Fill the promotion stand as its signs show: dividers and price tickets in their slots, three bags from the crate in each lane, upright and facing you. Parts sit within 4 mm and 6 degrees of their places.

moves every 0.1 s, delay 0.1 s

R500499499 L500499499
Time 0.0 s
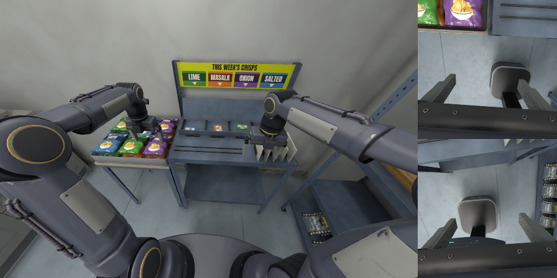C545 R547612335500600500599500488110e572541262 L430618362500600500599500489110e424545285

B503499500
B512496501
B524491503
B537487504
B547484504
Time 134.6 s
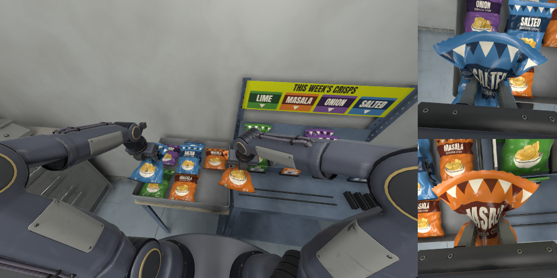C545 R531638340503597525599500488032e559539266 L430638352503597526599500488032e420541269

B500450499
B499444499
B499439500
B500437500
B500432500
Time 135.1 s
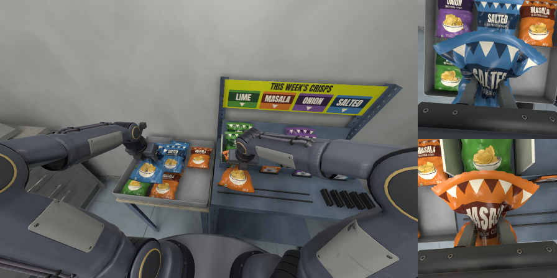C545 R531638340503597526599500488032e557539267 L430638352503597526599500488032e418541270

B500429499
B499428499
B499426499
B500426500
B500425500
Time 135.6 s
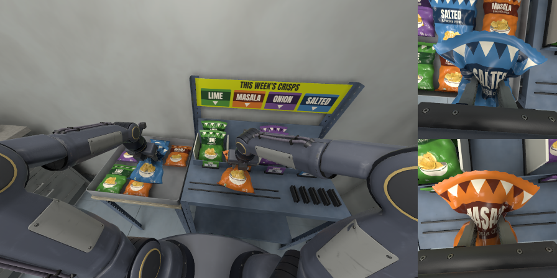C545 R531638340503597525599500488032e560539266 L430638352503597526599500488032e421541269

B500429500
B499430500
B500434499
B500438499
B500445500
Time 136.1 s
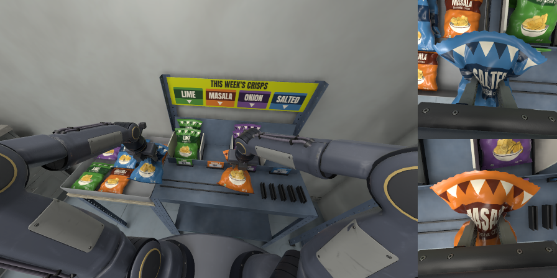C545 R531638340503597526599500488032e557539267 L430638352503597526599500488032e418541270

B499451500
B499456500
B500463499
B500470500
B500478500
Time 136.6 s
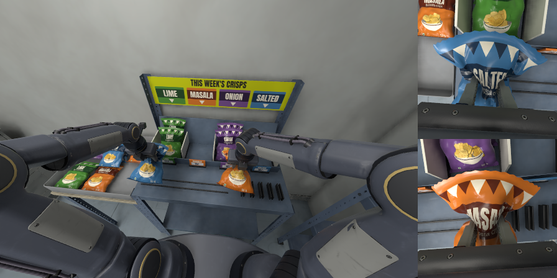C545 R531638340503597526599500488032e558539267 L430638352503597526599500488032e419541270

B500487500
B500494500
hold
hold
hold
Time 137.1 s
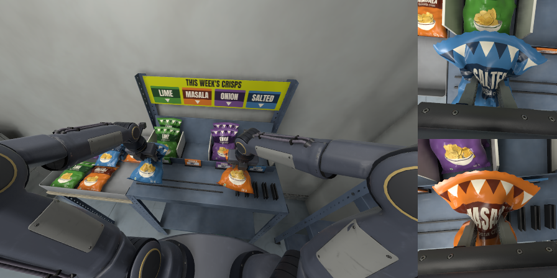C545 R531638340503597525599500488032e560539266 L430638352503597526599500488032e422541269

hold
hold
hold
hold
hold
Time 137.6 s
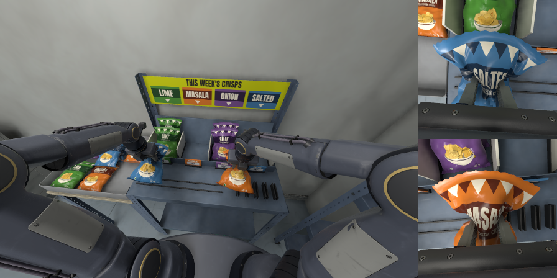C545 R531638340503597525599500488032e560539266 L430638352503597526599500488032e422541269

hold
hold
hold
hold
hold
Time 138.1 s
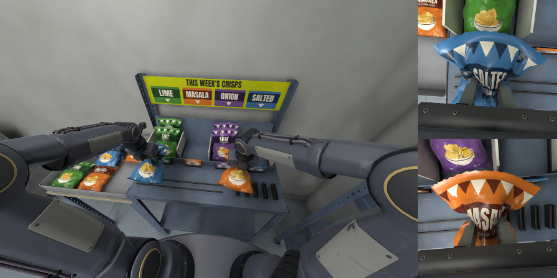C545 R531638340503597525599500488032e560539266 L430638352503597526599500488032e422541269

hold
R513497492 L514496499501500500500
R527494484499500500500 L530493500502500500500
R544490475 L549489500504500500500
R553489470498500500500 L558488500505500500500
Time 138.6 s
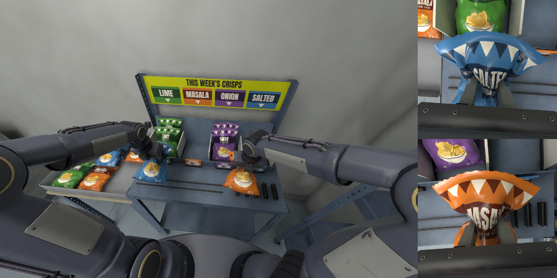C545 R538636336503597525599500488032e564539262 L438636352503596528599500488032e422541269

R558488467498500500500 L565488500505500499500
R561488466497500500500 L568489501505500499500
R561488466 L568492501505500499500
R561488466498500500500 L568495501505500499500
R560487467498500500500 L566497501505500499500
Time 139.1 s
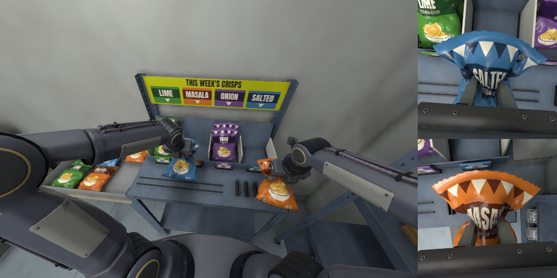C545 R568630319502598522599501488032e579542238 L471631353504593536599500488032e427540274

R561487466497500500500 L567498501505500499500
R559488467497500499500e506513466 L566498501505500499500
R557488468e504512471 L567498501506500499500
R547490473498500499500e502508480 L567498501506500499500
R536492479498500500500e500504488 L568498500505500499500
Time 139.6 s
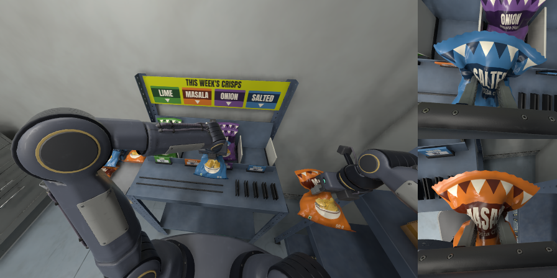C545 R598625302502598519599501489032e584549217 L506631353505589545599501488032e445541286

R519495489 L567498501505500499500
L565497501505500499500
L567495501506500498500
L565494502506500498500
L560494507507500499500
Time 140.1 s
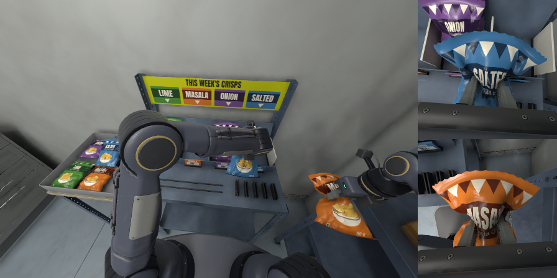C545 R605623298501599517599501489032e583550214 L542630354506585552599500489032e471547292

L553495515509501499500
L539496532514501498500
L525495549519500497500
L513495562522500497500
R499499499 L507496568524500497500
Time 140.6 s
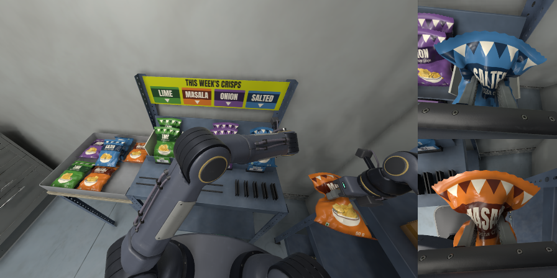C545 R605623298501599517599501489032e583550214 L564628370508570571599500489032e493558293

L504500564523501497500
L503505554520501498500
L501516537514500499500
L499527522508500499500e516527508
L498533511504500499500
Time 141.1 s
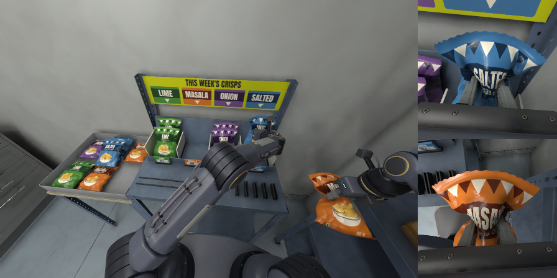C545 R605623298501599517599501489032e583550214 L568632396510544589599500489032e506573297

L497533508
L499526509
L499517512
L499510512
L499509510
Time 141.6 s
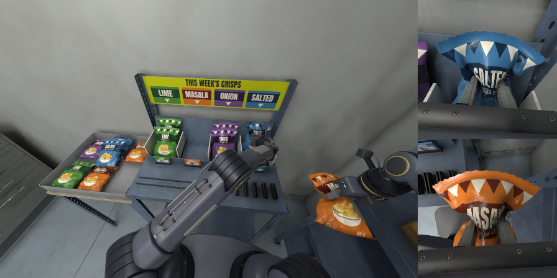C545 R605623298501599517599501489032e583550214 L568646402510542590599500489032e511584301

L499508505
L499508501
L498505497
L497503495500500500540
L497500494500500500540
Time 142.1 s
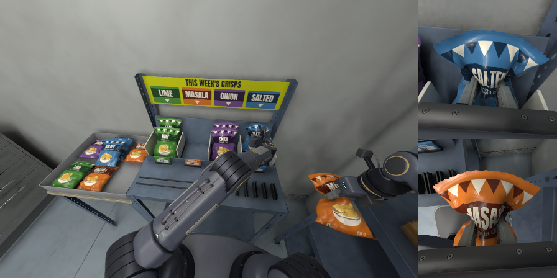C545 R605623298501599517599501489032e583550214 L568649403510542590599500489032e512588303

L498500493500500500540
L499500494500500500540
L499499495500500500540
L498498498500500500540
L498498499500500500538
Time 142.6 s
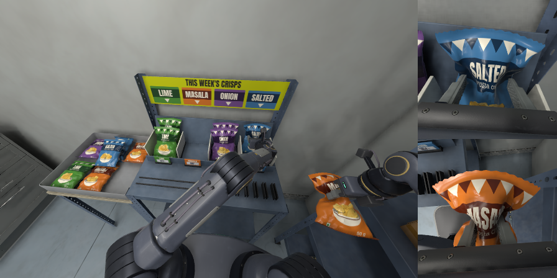C545 R605623298501599517599501489032e583550214 L568649401510542590599500488072e512586300

hold
hold
hold
hold
hold
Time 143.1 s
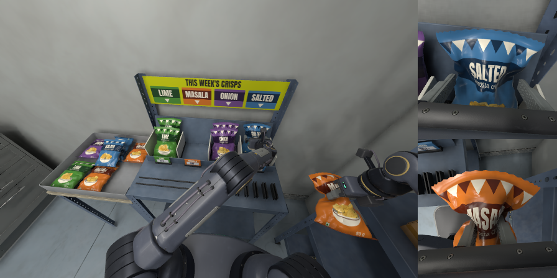C545 R605623298501599517599501489032e583550214 L568649401510542590599500488110e512586300

hold
R498499499 L498499499
R497499499 L497499499
hold
R498498499
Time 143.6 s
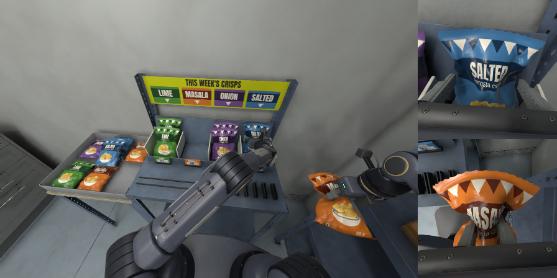C545 R604623298501599517599501489032e583550214 L567649401510542590599500489110e512586300

hold
hold
hold
hold
hold
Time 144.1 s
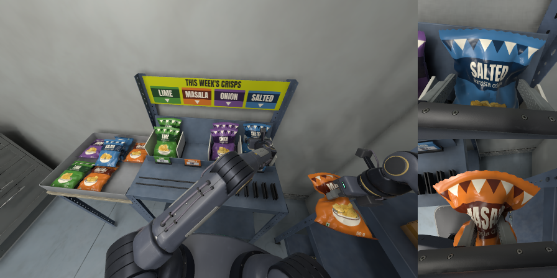C545 R604623298501599517599501489032e583550214 L567649401510542590599500489110e512586300

hold
hold
hold
hold
hold
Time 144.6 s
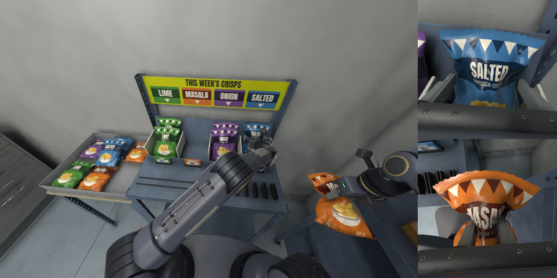C545 R604623298501599517599501489032e583550214 L567649401510542590599500489110e512586300

L498498493
L497497486
L496495474499500500500
L495493465496500500500
L495488455491500501500
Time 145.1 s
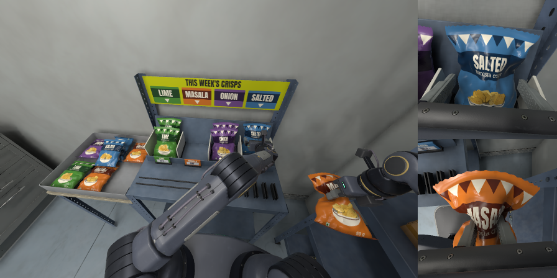C545 R604623298501599517599501489032e583550214 L566648393511543590599500488110e512582296

R498499499 L494483447486500502500
L493475444481500502500
L491468444477500502500
L486465448476500503500
L479466454477500503500
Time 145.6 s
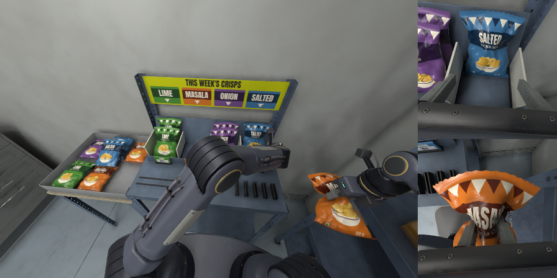C545 R604623298501599517599501489032e583550214 L563636366509568573599500488110e499561290

L464476470483499502500e455475506
L449486486490499501500
L435494498
L429497505
L427499507
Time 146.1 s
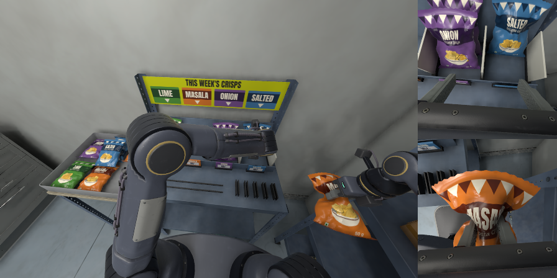C545 R604623298501599517599501489032e583550214 L539628357507582557599500489110e475548291

L427500507
L428499507
L429499507
L427499507
L429500506
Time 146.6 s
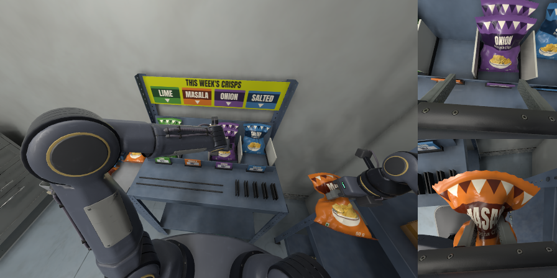C545 R604623298501599517599501489032e583550214 L502628361507582557599500489110e449540285

L430499507
L430499507
L428499507
L428500507
L430500506
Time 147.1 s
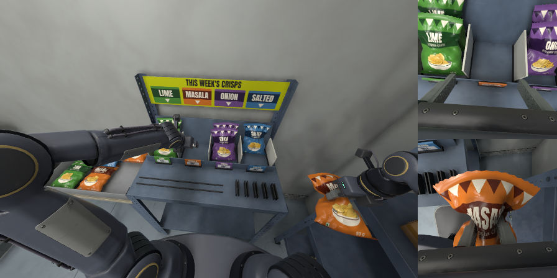C545 R605623298501599517599501489032e584550214 L465628365507582557599500489110e429540275

L431500507
L437502511
L449507515499501501500
L467515522
L485522529499501500500
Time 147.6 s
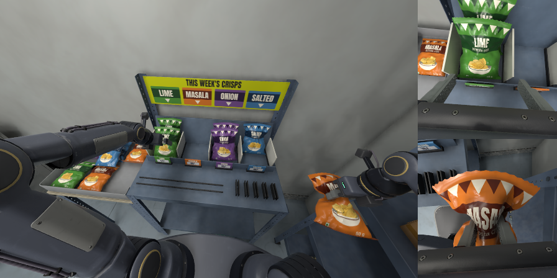C545 R605623298501599517599501489032e584550214 L434630372507582556599500489110e422541271

L497526534499501500500
L501526533499501500500
L503523528499501500500
L502517520
L501508510
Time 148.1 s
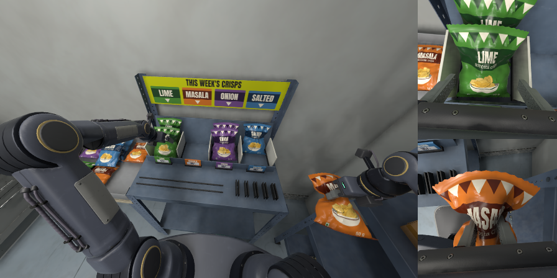C545 R605623298501599517599500489032e584550214 L433643388508584554599499487110e423548291

hold
L500499499
hold
hold
hold
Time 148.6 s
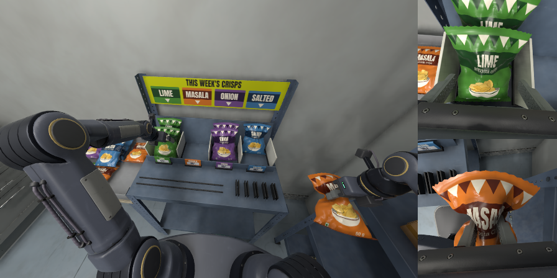C545 R605623298501599517599500489032e584550214 L433644390508583554599499487110e423549295

L500499499
L501499499
hold
hold
hold
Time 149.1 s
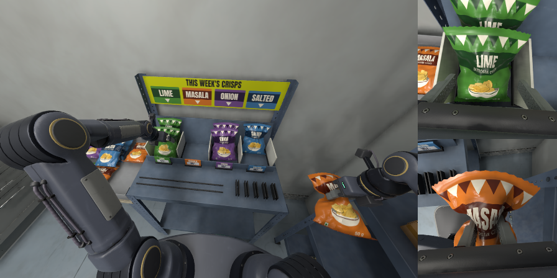C545 R605623298501599517599500489032e584550214 L433644390508583555599499487110e423549295

hold
hold
hold
hold
hold
hold
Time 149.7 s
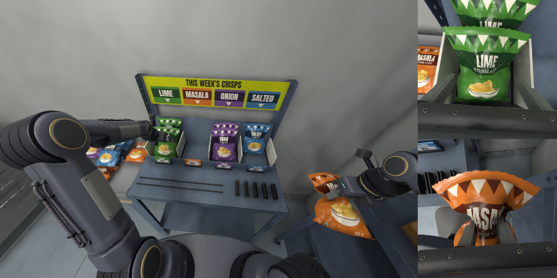C545 R605623298501599517599500489032e584550214 L433644390508583554599499487110e423549295

hold
hold
hold
hold
hold
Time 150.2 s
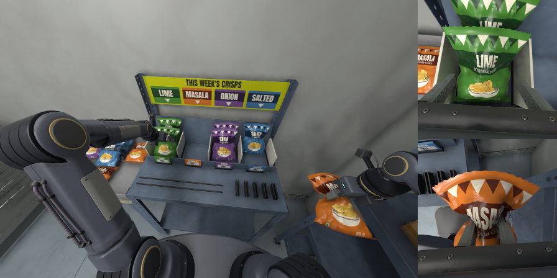C545 R605623298501599517599501489032e584550214 L433644390508583554599499487110e423549295

hold
hold
hold
hold
hold
hold
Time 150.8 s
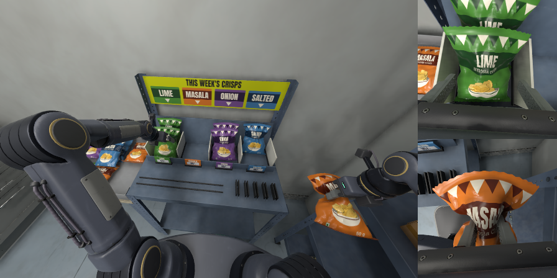C545 R605623298501599517599500489032e584550214 L433644390508583554599499487110e423549295

hold
hold
hold
hold
hold
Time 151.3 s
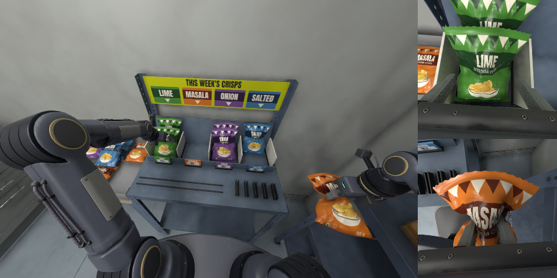C545 R605623298501599517599500489032e584550214 L433644390508583554599499487110e423549295

hold
hold
hold
hold
hold
hold
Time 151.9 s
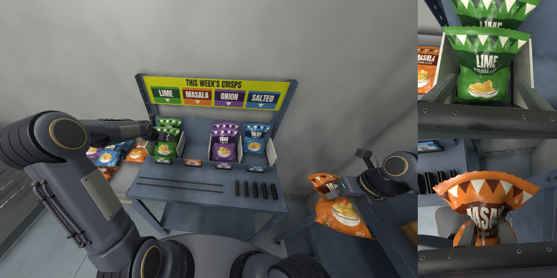C545 R605623298501599517599501489032e584550214 L433644390508583554599499487110e423549295

hold
hold
hold
hold
hold
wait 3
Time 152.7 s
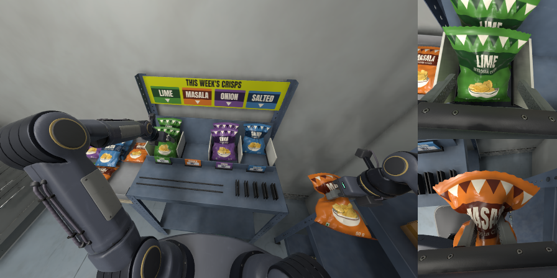C545 R605623298501599517599501489032e584550214 L433644390508583554599499487110e423549295

hold
hold
hold
hold
hold
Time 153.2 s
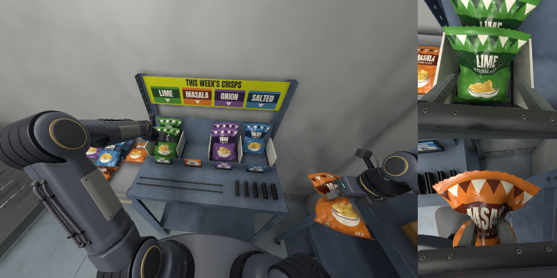C545 R605623298501599517599500489032e584550214 L433644390508583554599499487110e423549295

hold
hold
hold
hold
hold
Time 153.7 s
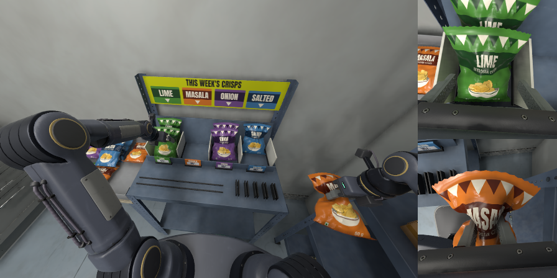C545 R605623298501599517599500489032e584550214 L433644390508583554599499487110e423549295

L500504504502502501500
L500510508504504501500
L501514512505504501500
L501514514504503500500
L502514514
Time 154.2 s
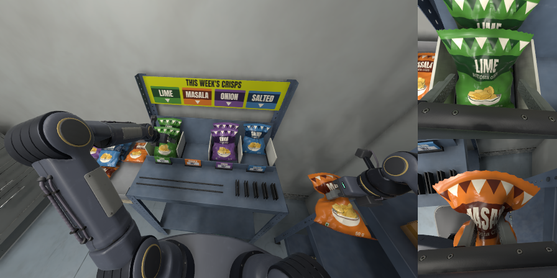C545 R605623298501599517599500489032e584550214 L434649394510581558598501482110e422552298

L502514514
L503513514
L502513513
L501510510
L501507507500500500490
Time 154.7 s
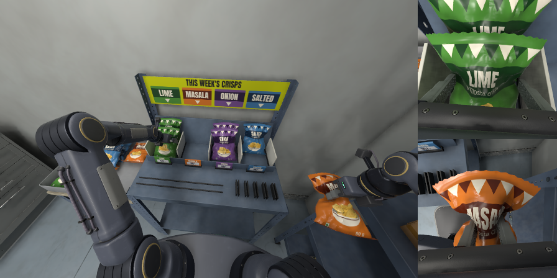C545 R605623298501599517599500489032e584550214 L435656401510580559598501481110e422558307

L501504504500500500490
L501501501500500500490
hold
L500499499501500500490
L499500499500500500490
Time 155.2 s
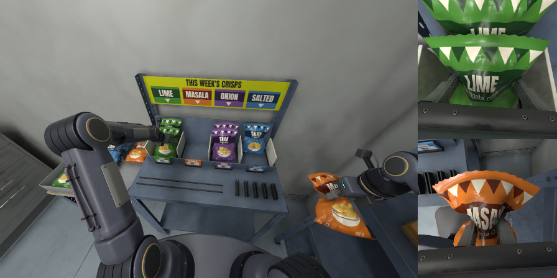C545 R605623298501599517599500489032e584550214 L435658403510580559598501482100e423560309

L500500499500500500490
L500500500500500500490
L500499499500500500490
L500499499500500500490
L500499499500501500490
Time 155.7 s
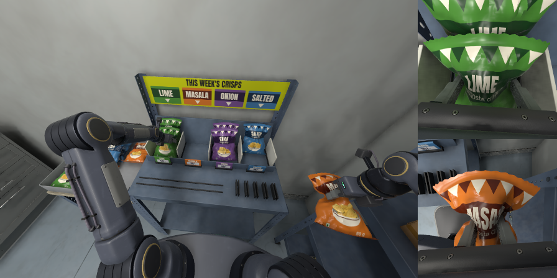C545 R605623298501599517599500489032e584550214 L435658403510580559598501482082e423559309

L500500500500501500490
L499500500500500500490
L500500500500500500490
L500499499501500500490
L500499499501500500490
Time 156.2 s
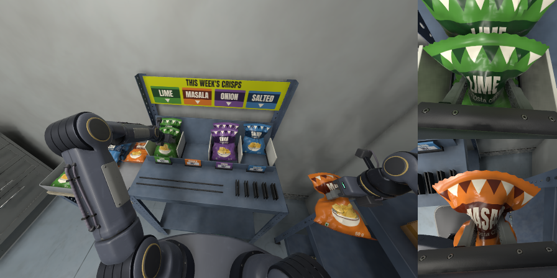C545 R605623298501599517599500489032e584550214 L435658403510580559598502481059e423560310

L500500499500500499490
L501500500500500499490
L500500500500500500490
L501499499500500500490
L500500499500500500490
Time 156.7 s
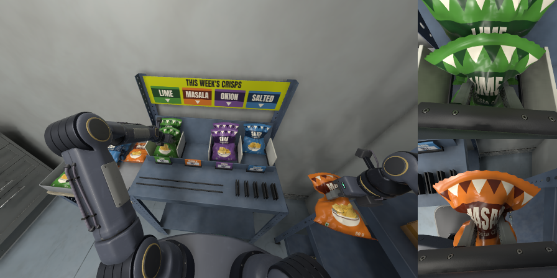C545 R605623298501599517599500489032e584550214 L435658403510580559598502482043e423560310

L500500499500500500490
L500500500500500500490
hold
R498498500 L500499500
R488493505501500500500 L500495500
